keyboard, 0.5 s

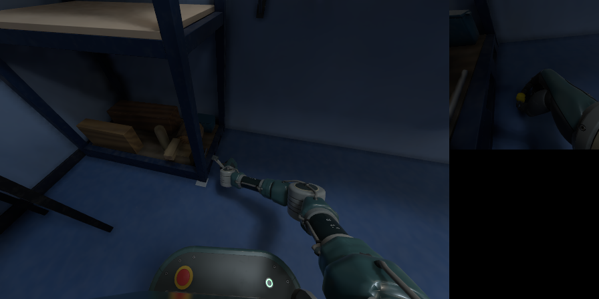R -9 738 507, -43 81 40, 67 -1 74, 8, tips 15 31 125, 15 65 126, 6 43 74, -10 40 66, -22 39 60. Base. Camera 756, 0 76 65, 100 0 0

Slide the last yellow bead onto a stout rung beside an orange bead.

> d1 r11 s1 x8 thumb 0 6 -2 index 1 -6 -1 middle 0 0 -6 ring 0 0 -6 little 0 0 -4
